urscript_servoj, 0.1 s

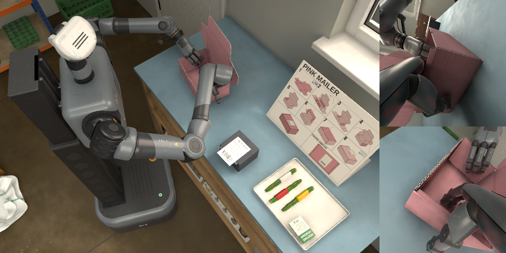R joints 56 18 -58 85 71 -75 -36, 517 98 28, 5 -18 -98, -19 96 -19, 81, tips 17 -2 124, 28 95 125, 6 96 125, -17 95 121. L joints -15 62 3 118 99 -48 -89, 492 316 42, 56 -8 -83, -9 98 -16, 25, tips 17 -29 122, 26 -73 124, 6 -69 124, -14 -67 121. Torso joints 566. Base. Camera 280 -788 1288, 6 51 -86, 97 -24 -7
servoj([0.9769, 0.3187, -1.0109, 1.4824, 1.2432, -1.3040, -0.6201]) # right
rq_move(41) # right
set_thumb([0.017, -0.002, 0.124]) # right
set_index([0.028, 0.095, 0.125]) # right
set_middle([0.006, 0.096, 0.125]) # right
set_ring([-0.017, 0.095, 0.121]) # right
servoj([-0.2560, 1.0804, 0.0500, 2.0582, 1.7216, -0.8442, -1.5542]) # left
rq_move(187) # left
set_thumb([0.017, -0.029, 0.122]) # left
set_index([0.026, -0.073, 0.124]) # left
set_middle([0.006, -0.069, 0.124]) # left
set_ring([-0.014, -0.067, 0.121]) # left
set_torso([0.566])
set_base([0.000, 0.000, 0.0000])

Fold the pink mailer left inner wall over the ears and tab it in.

servoj([0.9846, 0.3024, -1.0295, 1.4534, 1.2371, -1.3098, -0.6210]) # right
rq_move(30) # right
set_index([0.028, 0.093, 0.124]) # right
set_middle([0.006, 0.105, 0.126]) # right
servoj([-0.2423, 1.0664, 0.0252, 2.0238, 1.7175, -0.8473, -1.5806]) # left
rq_move(239) # left
set_thumb([0.018, -0.034, 0.121]) # left
set_index([0.025, -0.066, 0.123]) # left
set_middle([0.006, -0.065, 0.123]) # left
set_ring([-0.014, -0.065, 0.121]) # left
set_torso([0.565])
set_base([0.000, 0.000, 0.0006])
